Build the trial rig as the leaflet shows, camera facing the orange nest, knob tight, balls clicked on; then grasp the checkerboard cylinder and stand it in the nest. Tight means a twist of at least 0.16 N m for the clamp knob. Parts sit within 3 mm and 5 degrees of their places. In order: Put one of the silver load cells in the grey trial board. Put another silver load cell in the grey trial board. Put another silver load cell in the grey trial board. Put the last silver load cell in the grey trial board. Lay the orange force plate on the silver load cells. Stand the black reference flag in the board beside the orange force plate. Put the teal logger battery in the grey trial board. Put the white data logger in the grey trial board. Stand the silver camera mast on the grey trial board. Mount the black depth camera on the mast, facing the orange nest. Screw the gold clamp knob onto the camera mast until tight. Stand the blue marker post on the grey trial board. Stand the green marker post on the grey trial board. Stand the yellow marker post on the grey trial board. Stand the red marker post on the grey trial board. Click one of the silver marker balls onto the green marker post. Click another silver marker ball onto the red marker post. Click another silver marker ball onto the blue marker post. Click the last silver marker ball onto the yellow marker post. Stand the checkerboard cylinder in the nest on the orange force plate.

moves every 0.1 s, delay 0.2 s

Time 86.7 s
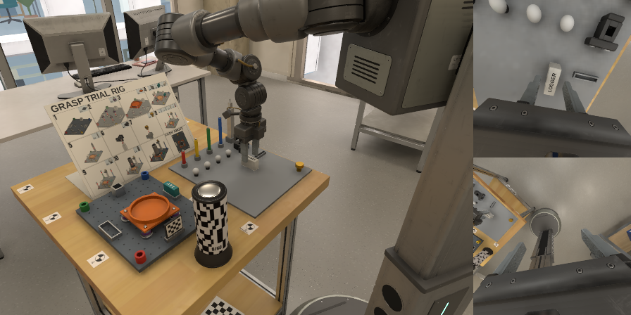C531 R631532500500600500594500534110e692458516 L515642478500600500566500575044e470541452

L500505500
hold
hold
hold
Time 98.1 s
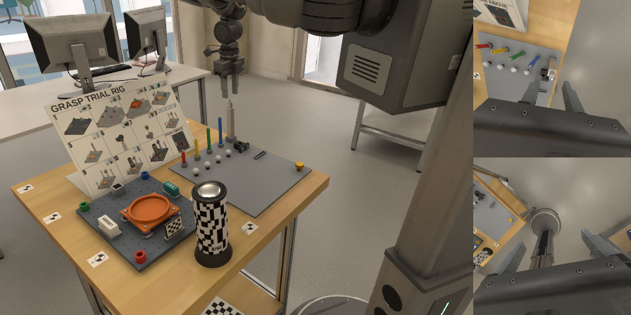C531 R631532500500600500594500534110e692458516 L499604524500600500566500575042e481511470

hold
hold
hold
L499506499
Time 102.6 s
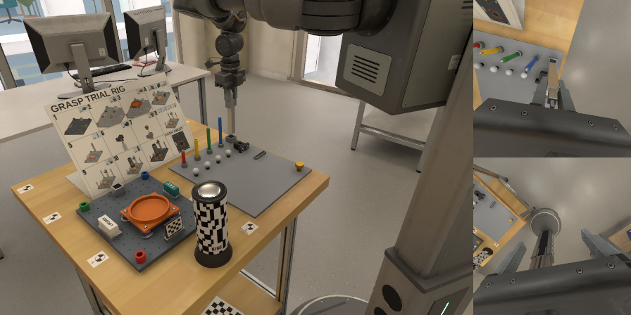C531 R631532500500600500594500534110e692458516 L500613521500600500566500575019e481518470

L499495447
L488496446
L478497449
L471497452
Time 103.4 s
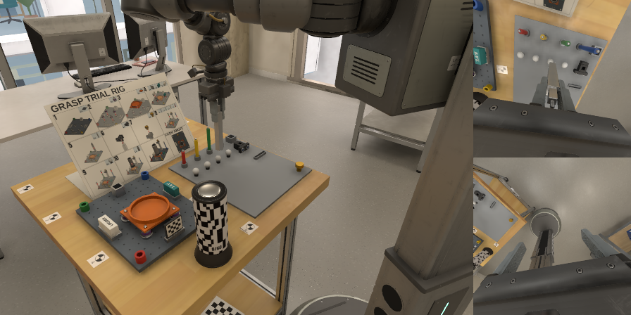C531 R631532500500600500594500534110e692458516 L486609481500600500566499575019e456514435

L457496466e488497452
L455496467e492499454
L454497469e494500457
L453497469e497499460
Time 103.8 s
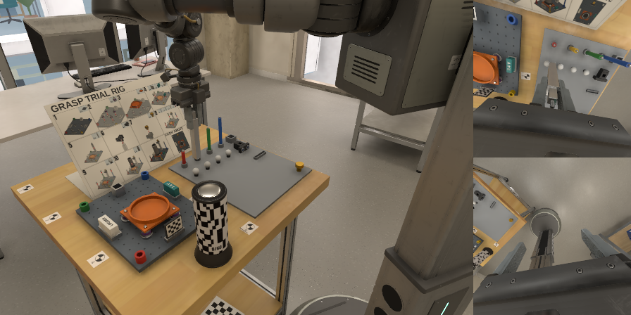C531 R631532500500600500594500534110e692458516 L470608468501600500566499575019e451513419

L453496471
L452496471
L452496473
L451496473
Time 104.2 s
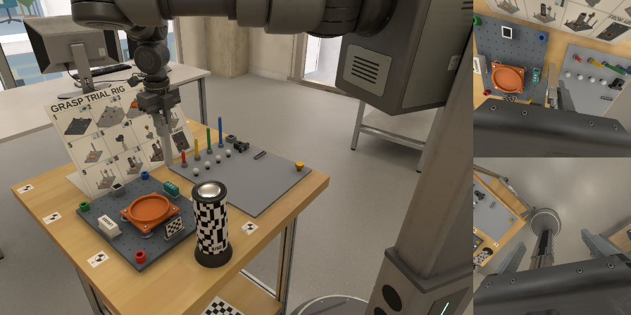C531 R631532500500600500594500534110e692458516 L450606456501600500566499575019e449513402

L451497474
L453499476
L460504479
L468507484
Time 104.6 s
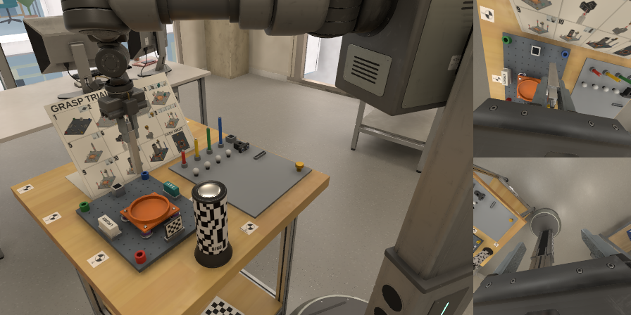C531 R631532500500600500594500534110e692458516 L429605445501600500566499575019e450514393

L480511491
L491512497
L498509499
L500505500
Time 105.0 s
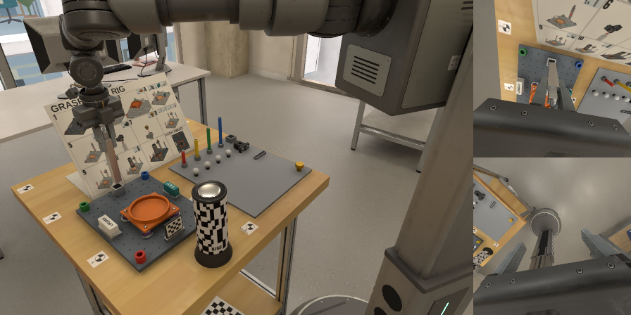C531 R631532500500600500594500534110e692458516 L417609439501600500566499575019e450515394

hold
hold
hold
L500504500
L500507500
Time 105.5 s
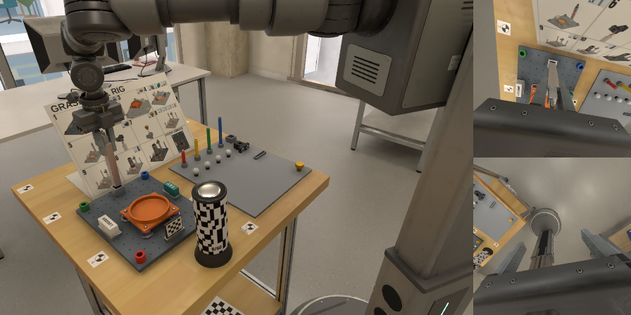C531 R631532500500600500594500534110e692458516 L417611439500600500566500575019e450516394

L500507500
L500504500
hold
hold
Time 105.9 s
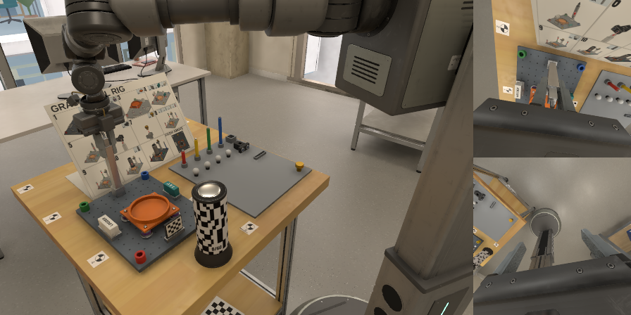C531 R631532500500600500594500534110e692458516 L417613439500600500566500575019e450517395

L501499500
hold
L501500500
L500505500
L500511500
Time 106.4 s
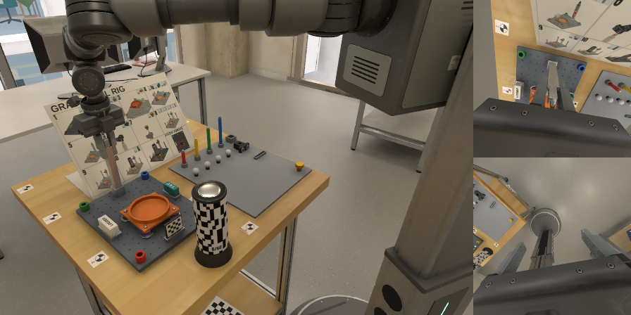C531 R631532500500600500594500534110e692458516 L417614439500600500566500575019e450517395

L501514500
L501513500
L500509500e500500505
L500504500
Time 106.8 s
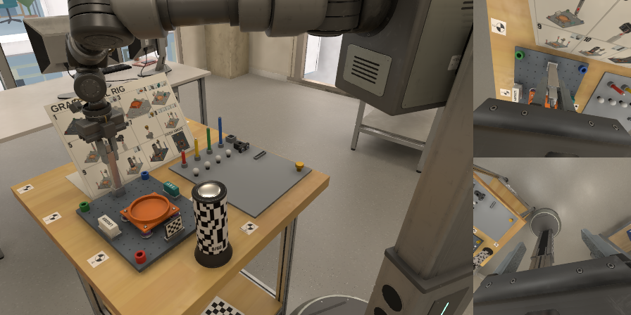C531 R631532500500600500594500534110e692458516 L417619439500600500566500575019e449518397

hold
hold
hold
L500502500500500500514
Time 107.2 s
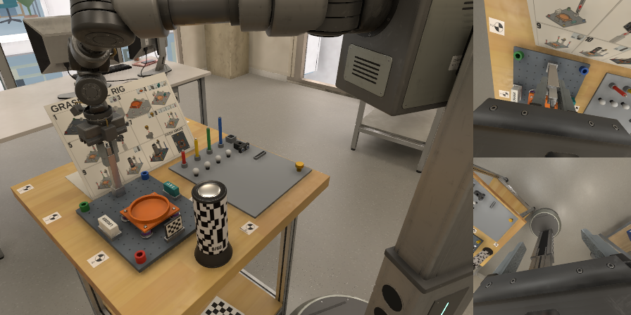C531 R631532500500600500594500534110e692458516 L417620439500600500566500575019e449518398

L500502500500500500513
hold
hold
hold
hold
